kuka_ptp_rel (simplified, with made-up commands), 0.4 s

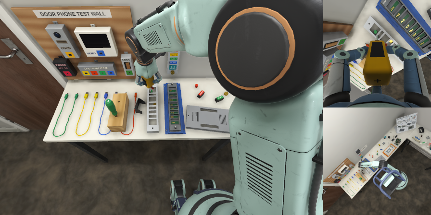R joints -31 23 94 -16 43 -151, 494 266 191, 26 2 -97, -94 -20 -26, 40, tips 0 -29 145, 26 15 145, -22 12 145. Torso joints 249. Base. Camera 42 209 682, 52 -1 -85, -1 -100 0

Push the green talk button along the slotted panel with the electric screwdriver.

PTP_REL {A1 3.63, A2 9.53, A3 -19.31, A4 9.65, A5 17.26, A6 -1.87}
GRIP(24.7)
